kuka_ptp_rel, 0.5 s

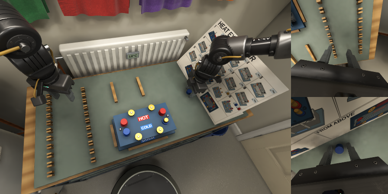R joints 84 37 -123 85 -54 -2 -121, 526 -344 31, 0 0 -100, -98 18 0, 46. L joints 98 23 -121 84 -63 10 -54, 582 229 154, 0 0 -100, 43 90 0, 46. Torso joints 817. Base. Camera 267 73 638, 42 -25 -87, -32 -94 12

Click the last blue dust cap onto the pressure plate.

R: PTP_REL {A1 -0.04, A2 -0.10, A3 0.02, A4 -0.01, A5 0.00, A6 -0.03, A7 0.09}
R: GRIP(0.0)
